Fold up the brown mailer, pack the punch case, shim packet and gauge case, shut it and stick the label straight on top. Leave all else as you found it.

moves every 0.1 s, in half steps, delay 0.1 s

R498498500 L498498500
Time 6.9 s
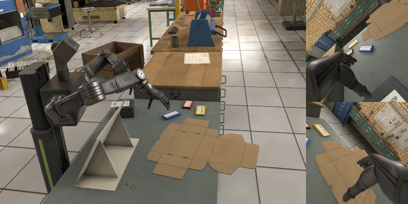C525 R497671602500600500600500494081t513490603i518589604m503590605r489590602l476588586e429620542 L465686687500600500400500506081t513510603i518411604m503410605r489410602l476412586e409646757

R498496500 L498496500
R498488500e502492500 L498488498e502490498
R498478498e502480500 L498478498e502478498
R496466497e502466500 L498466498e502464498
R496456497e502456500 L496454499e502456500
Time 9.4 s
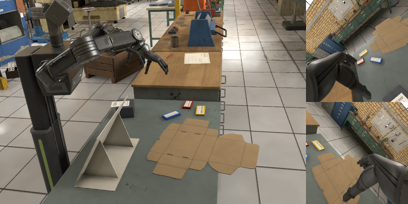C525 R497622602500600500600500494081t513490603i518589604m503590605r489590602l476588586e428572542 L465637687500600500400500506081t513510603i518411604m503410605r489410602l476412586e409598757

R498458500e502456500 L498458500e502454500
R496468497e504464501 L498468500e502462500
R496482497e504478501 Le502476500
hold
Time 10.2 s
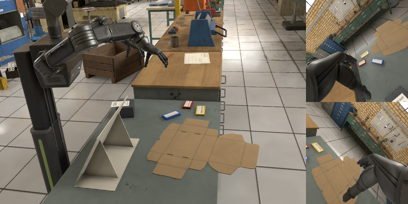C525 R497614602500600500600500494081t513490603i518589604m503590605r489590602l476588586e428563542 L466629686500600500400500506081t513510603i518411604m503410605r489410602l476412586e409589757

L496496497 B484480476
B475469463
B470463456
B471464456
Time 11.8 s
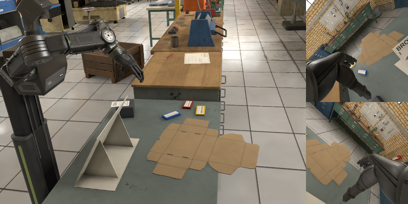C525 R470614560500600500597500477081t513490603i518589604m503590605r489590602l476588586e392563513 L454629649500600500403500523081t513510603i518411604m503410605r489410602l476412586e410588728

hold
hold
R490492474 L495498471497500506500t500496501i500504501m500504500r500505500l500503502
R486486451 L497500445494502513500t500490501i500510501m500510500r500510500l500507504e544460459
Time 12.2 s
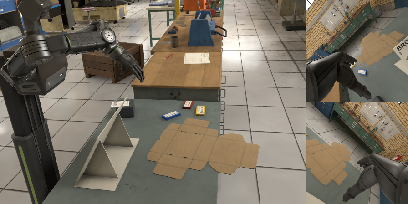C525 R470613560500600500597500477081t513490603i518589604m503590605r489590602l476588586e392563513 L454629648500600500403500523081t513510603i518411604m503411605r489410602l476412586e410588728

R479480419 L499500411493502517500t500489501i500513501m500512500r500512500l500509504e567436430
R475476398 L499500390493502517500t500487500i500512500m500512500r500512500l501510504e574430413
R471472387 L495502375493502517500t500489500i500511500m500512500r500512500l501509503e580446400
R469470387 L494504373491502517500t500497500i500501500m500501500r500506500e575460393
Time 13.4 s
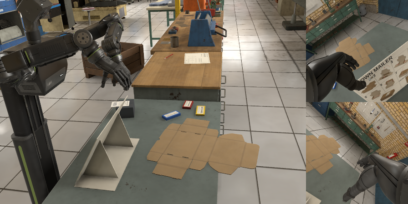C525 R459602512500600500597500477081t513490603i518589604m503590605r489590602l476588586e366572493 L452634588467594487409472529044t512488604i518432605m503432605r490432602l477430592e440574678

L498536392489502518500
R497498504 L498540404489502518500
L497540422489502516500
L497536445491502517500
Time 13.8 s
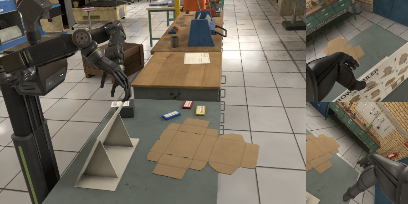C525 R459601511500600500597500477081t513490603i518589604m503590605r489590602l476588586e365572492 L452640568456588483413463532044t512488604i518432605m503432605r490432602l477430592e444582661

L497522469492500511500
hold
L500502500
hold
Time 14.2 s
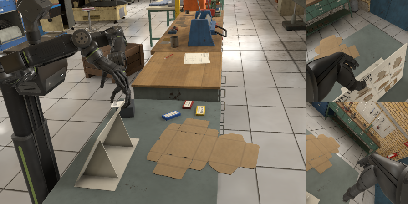C525 R459601511500600500597500477081t513490603i518589604m503590605r489590602l476588586e365572492 L451644562451585480415459534044t512488604i518432605m503432605r490432602l477430592e445588655

hold
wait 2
R497498506 L497498506
R497496508
hold
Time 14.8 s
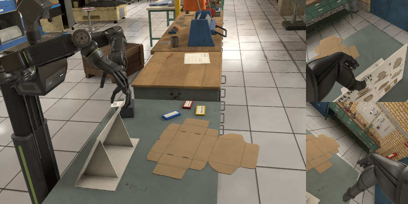C525 R458601511500600500597500477081t513490603i518589604m503590605r489590602l476588586e365572492 L452644562451585480415459534044t512488604i518432605m503432605r490432602l477430592e445588655

hold
hold
hold
L484530497
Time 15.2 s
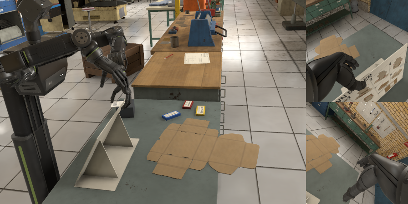C525 R458601512500600500597500477081t513490603i518589604m503590605r489590602l476588586e365572492 L451644562451585480415459534044t512488604i518432605m503432605r490432602l477430592e445588655

L469562491
L458580485
L458576485
L462564487
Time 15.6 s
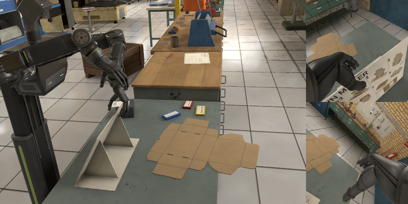C525 R458601512500600500597500477081t513490603i518589604m503590605r489590602l476588586e365572492 L447655560451585480415459534044t512488604i518432605m503432605r490432602l477430592e445592653

L469548491
R497498504 L480528497
hold
hold
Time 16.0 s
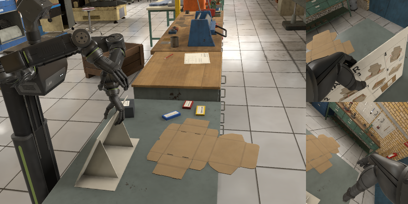C525 R458601512500600500597500477081t513490603i518589604m503590605r489590602l476588586e365572492 L442663558451585480415459534044t512488604i518432605m503432605r490432602l477430592e445597650

hold
Lt500497500i500503500m500503500r500503500l500502500
Lt500495500i500505500m500505500r500505500l500504500
Li500505500m500505500r500505500l500504500
Lt500496500i500505500m500505500r500505500l500504500
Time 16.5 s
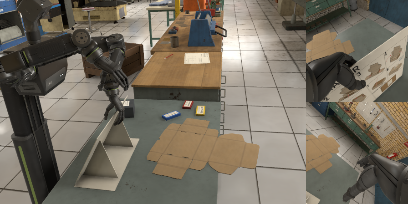C525 R458601512500600500597500477081t513490603i518589604m503590605r489590602l476588586e365572492 L442663558451585480415459534037t512485604i518435605m503436605r490435602l477433592e445597649

Lt500496500i500505500m500505500r500505500l500504500
Lt500496500i500505500m500505500r500505500l500504500
Lt500496500i500505500m500505500r500505500l500504500
Lt500496500i500505500m500505500r500505500l500505500
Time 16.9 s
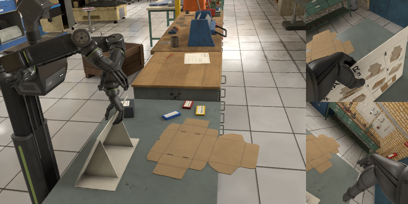C525 R458601512500600500597500477081t513490603i518589604m503590605r489590602l476588586e365572492 L442663558451585480415459534027t512481604i518441605m504442605r490441602l477438592e445597649

Lt500496500i500506500m500505500r500505500l500505500
Lt500496500i500506500m500505500r500505500l500505500
Lt500496500i500506500m500505500r500505500l500505500
Lt500496500i500506500m500505500r500505500l500505500
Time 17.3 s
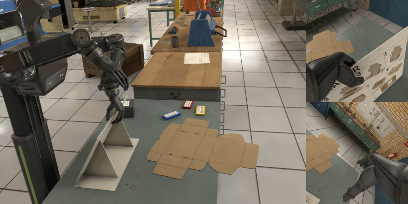C525 R458601512500600500597500477081t513490603i518589604m503590605r489590602l476588586e365572492 L442663558451585480415459534016t513477605i518448606m504448605r490448602l477444592e445597649

Lt500495500i500506500m500505500r500505500l500505500
Lt500495500i500506500m500505500r500505500l500505500
Lt500495500i500502500m500505500r500505500l500506500
Lt500495500i500500499m500505500r500505500l500506500
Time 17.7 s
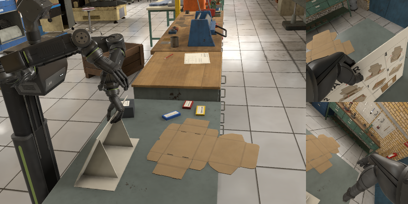C525 R458601512500600500597500477081t513490603i518589604m503590605r489590602l476588586e365572492 L442663558451585480415459534004t513470605i518454606m504454605r490454602l477451592e445597650

L495496503t500495500m500504500l500505500
L481490507497500493500
L466480510496500485500t501487495i499510497m500504498r500505500l500505500
L449474513496500477500t503475487i499517493m501508494
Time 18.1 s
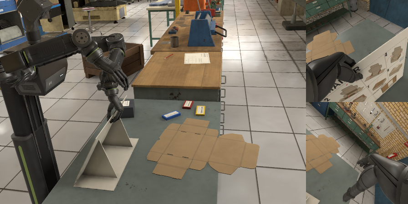C525 R458601511500600500597500477081t513490603i518589604m503590605r489590602l476588586e365572492 L440662559453586479414461534001t513468605i518453605m503456606r489457603l476456592e445597650

L443472514494500475500t505467479i498522489m501511492r501506497e496460497
L445472515494500477500t505468480i500520490r502507496
L453470512495500481500t504469481i501521490m500511494r502507496
L470462509r501505497
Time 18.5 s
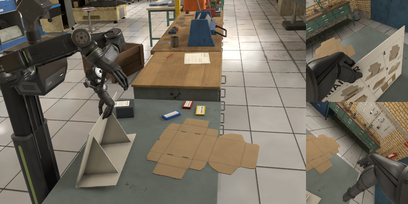C525 R458601512500600500597500477081t513490603i518589604m503590605r489590602l476588586e365572492 L432658561466591476410475535000t514465604i517455605m503457605r490460602l476460592e444590650

L487448506
L495424503r500503498
L497404504e490444512
L498390502e487440514
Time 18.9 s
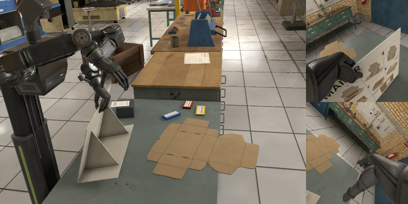C525 R459601511500600500597500477081t513490603i518589604m503590605r489590602l476588586e365572492 L430648561469592476409479535000t515466604i517455606m506458605r489462601l476460592e444585651

L498386502e483436513
L498384502
L497392504
L497424504t501469481r501503499
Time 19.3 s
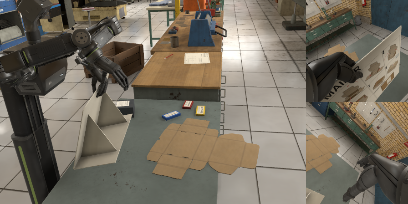C525 R458601511500600500597500477081t513490603i518589604m503590605r489590602l476588586e365572492 L429628561469592476409479535000t515465604i517455606m506458605r489462601l476460592e441574653

hold
hold
hold
hold
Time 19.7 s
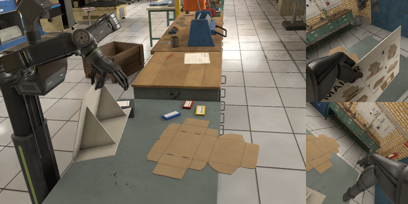C525 R458601512500600500597500477081t513490603i518589604m503590605r489590602l476588586e365572492 L429621561469592476409478535000t515466604i517455606m506458605r489462602l476460592e440570654

L497496504 B500501501
B503507506
Lt500469481i498521489r501504498 B507519515
B512532525
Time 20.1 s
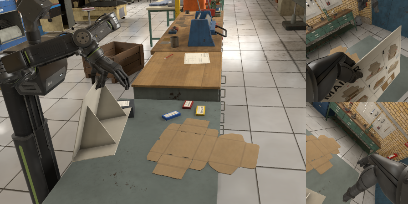C525 R460601514500600501598500478081t513490603i518589604m503590605r489590602l476588586e367572493 L430621563470592476408479534000t515466604i517455606m506458605r489462602l476460592e440570656

B516543534
L507498517 B518551541
Lt499469481m498511493r502505498 B519555544
B519555544
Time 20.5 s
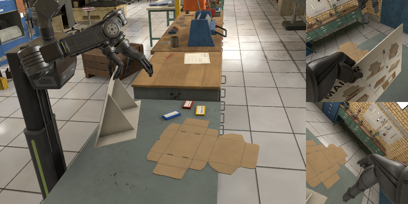C525 R484601548499600500599500489081t513490603i518589604m503590605r489590602l476588586e390571513 L449621593472592472405478524000t515466604i518455606m506458605r489462602l476460592e446570683

B518551541
B516544536
Lt499468481m499509495 B513535528
B508522518
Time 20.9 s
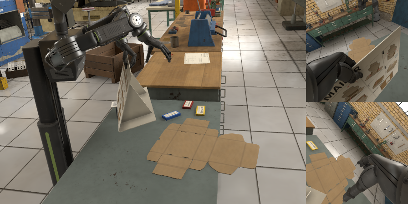C525 R502601584500600500600500501081t513490603i518589604m503590605r489590602l476588586e413572540 L462621626476592469403478512000t515466604i518456606m505458604r489463602l476460592e449569714

B503509507
hold
hold
hold
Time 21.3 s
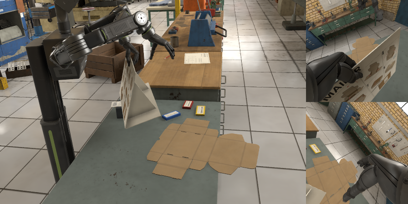C525 R504601590500600500600500503081t513490603i518589604m503590605r489590602l476588586e419572547 L463621631476592469403479510000t514466604i518456606m504459604r489463602l476460592e449569723

hold
hold
hold
hold
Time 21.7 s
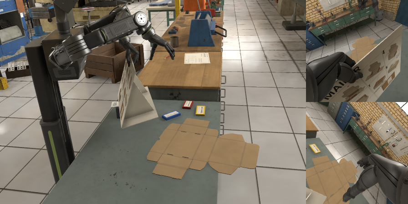C525 R505601591500600500600500503081t513490603i518589604m503590605r489590602l476588586e420571548 L464621631476592468403478510000t514466604i518456606m504458605r489462602l476460592e449570723

hold
L507498519t498468481m500508496
R497498504 L522498548
L540498586500494500500
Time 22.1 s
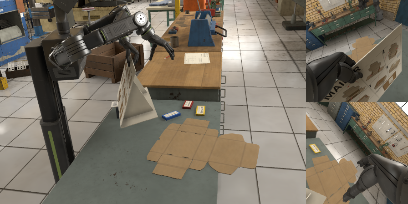C525 R504601589500600500600500503081t513490603i518589604m503590605r489590602l476588586e419572547 L464621632476592469403479510000t514466604i518456606m502459605r489462602l476460592e449570724

L548496610500486500500m502506496r502506496
L550498622500478500500e472506593
L550498622500470500500
L548498622502468500500t498468481r501504498
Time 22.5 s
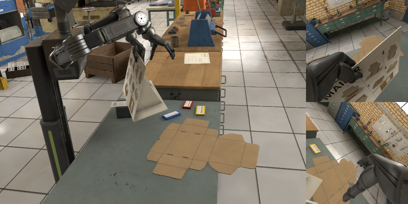C525 R505601591500600500600500503081t513490603i518589604m503590605r489590602l476588586e420572547 L475621653480592466402479499000t514466604i518456606m502459604r490462602l476460592e445572743

L550496622502466500500
L552498625502466500500
L551498627500466500500e458512568
L549498626500466500500e451494559
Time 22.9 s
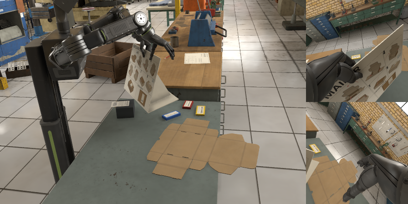C525 R504601590500600500600500503081t513490603i518589604m503590605r489590602l476588586e420572547 L483621672486592463404478482000t514466604i518456606m502458604r490462602l476460592e439574754

L549496626502466500500e452492553
L548496624502466500500e458498545
L548496624502466500500t497469481m502507496r501506497
L550496624500464498500
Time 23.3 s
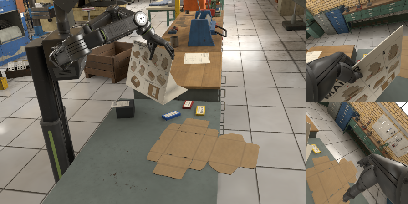C525 R504601591500600500600500503081t513490603i518589604m503590605r489590602l476588586e420572547 L492621694494592461410478462000t514466604i518456606m502458604r490462602l476460592e431574764

L550498624500464500500
L547498626502466500500
L547498626502466500500m499508496r503506496e480512521
L545496626502466498500e483508515
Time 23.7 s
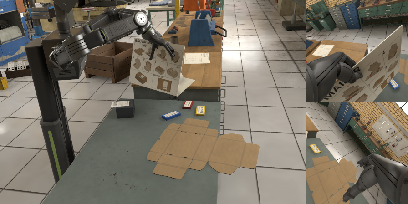C525 R505601591500600500600500503081t513490603i518589604m503590605r489590602l476588586e420572547 L502621716502592461420478444000t514466604i518456606m505458605r489462602l476460592e425578771

L546496624500466498500e490508510
L544496623502466498500m502506496r501504498e495510507
L544496623502464498500t497468481i497521488m502506497r500502498e502508502
L544498623502464500500e509506495
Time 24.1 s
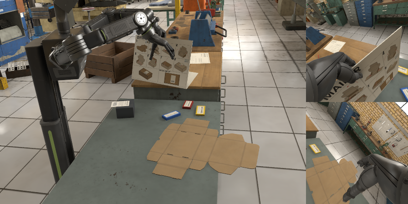C525 R504601591500600500600500503081t513490603i518589604m503590605r489590602l476588586e420572547 L511621738510592462433478429000t513466604i518456606m502459604r491462602l476460592e422579774

L544500623500466500500e516506491
L543500615500466498500e521506485
L538500606502466498500i497520489r501506497e528506480
L532500587502464498500e530504477
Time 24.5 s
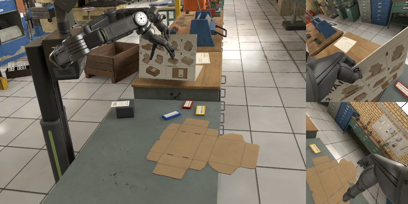C525 R505601591500600500600500503081t513490603i518589604m503590605r489590602l476588586e420572547 L519622760517592464449478417000t512467604i518457605m502458605r490459602l476460592e424581773

L523500565502466498500e528502476
L514498537502476498500m502508495
hold
hold
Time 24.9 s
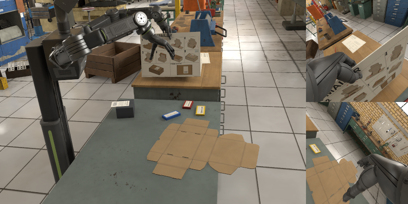C525 R505601591500600500600500503081t513490603i518589604m503590605r489590602l476588586e420572547 L524623771523592469464478409000t512467604i518457605m503458605r489460602l476460592e428581770

hold
hold
hold
hold
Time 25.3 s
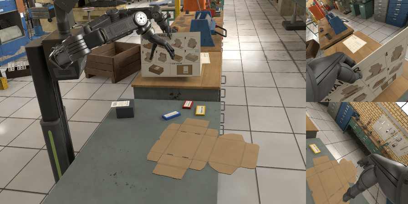C525 R504601591500600500600500503081t513490603i518589604m503590605r489590602l476588586e419572547 L524622771524592469465479409000t512467604i518457605m503458605r489460602l476460592e428581770

R496500497 L497496495
hold
hold
hold
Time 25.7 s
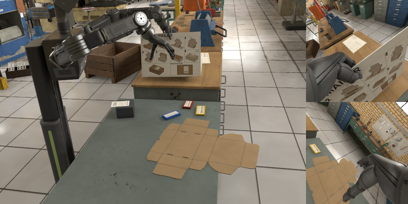C525 R504601591500600500600500503081t513490603i518589604m503590605r489590602l476588586e419572547 L524622771524592470465479409000t512467604i518457605m503458605r489460602l476460592e428581770

hold
L496522499
L496546499
L496552499
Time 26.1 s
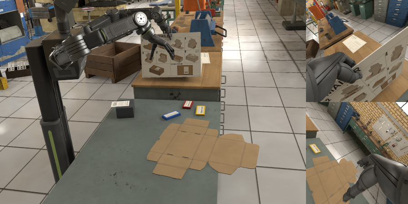C525 R504601591500600500600500503081t513490603i518589604m503590605r489590602l476588586e419572547 L524625771524592470465479409000t512467604i518457605m503458605r489460602l476460592e428582770

L498540502498500500500
L498528512494500501500
L501522527487500502500
L505520543481500503500
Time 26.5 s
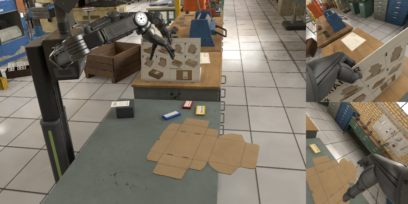C525 R504601591500600500600500503081t513490603i518589604m503590605r489590602l476588586e419572547 L524633773523591466465475410000t513467604i518456605m503458605r489460602l476460592e429586771

L509522552477500504500
L511524555477500504500
L510522548479500504500
L503514531486500502500
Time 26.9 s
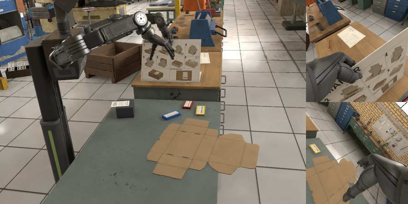C525 R504601591500600500600500503081t513490603i518589604m503590605r489590602l476588586e419572547 L526636781520587455466463413000t513467604i518456605m503458605r489460602l476460592e432590768

L498506514
hold
hold
hold
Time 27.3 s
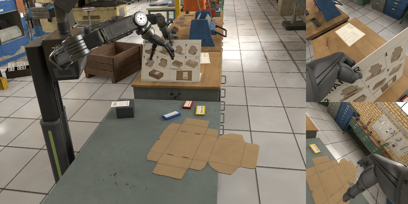C525 R504601590500600500600500503081t513490603i518589604m503590605r489590602l476588586e419572547 L527638783520585451466459415000t513467604i518456605m503458604r490460602l476460592e435592766

hold
hold
hold
R500498502
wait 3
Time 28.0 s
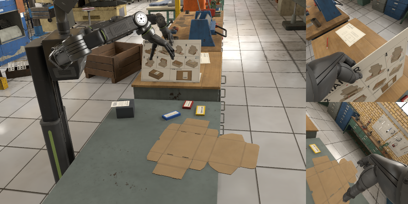C525 R505601591500600500600500503081t513490603i518589604m503590605r489590602l476588586e420572547 L527638783520585451466459415000t513467604i518457605m503458604r490460602l476460592e435592766

Lt499475487i498516492m501506497r501504498
Lt499491497i499505498m500502499r500501499
Lt500501500i500499500m500499500r500499500l500499500
Li501498500r500498500l500498500
Lt499501500i501498500m500498500r500498500l500497500
Lt499501500i500498500m500497500r500497500l500497500
Lt499504499i500494500m500493500r500493500l500492500
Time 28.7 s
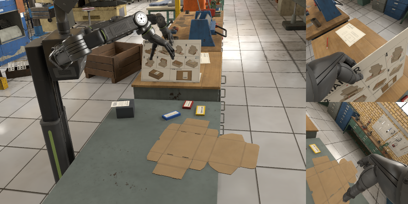C525 R505601591500600500600500503081t513490603i518589604m503590605r489590602l476588586e420572548 L527638783520585451466459415001t513470605i518455605m503457605r489459602l476458592e435592766

Lt499511499i500489500m500488500r500486501l500485500
Lt500516499i500485500m500483501r500483501l500481500
Lt500514500i499485500r500482500l500483500
Lm500490500
